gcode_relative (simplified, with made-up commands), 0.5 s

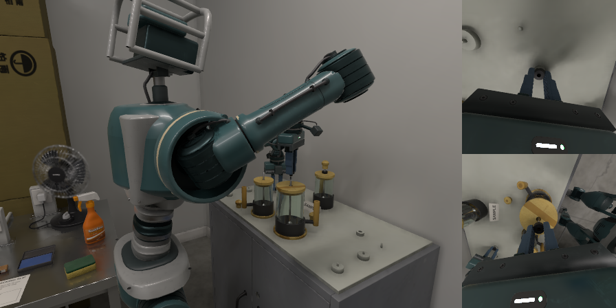R 416 -48 231, 0 0 -100, -88 -48 0, 19. L 597 256 38, 1 0 -100, 89 -45 1, 19. Base. Camera -146 -695 487, 46 86 -23, 88 -48 -2

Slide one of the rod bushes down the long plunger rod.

T1 G91 G1 X-0.7 Y-0.5 Z-5.5 A0.0 B0.0 C0.0 S0.0
T2 G91 G1 X0.0 Y0.0 Z0.0 A0.0 B0.0 C0.0 S0.0
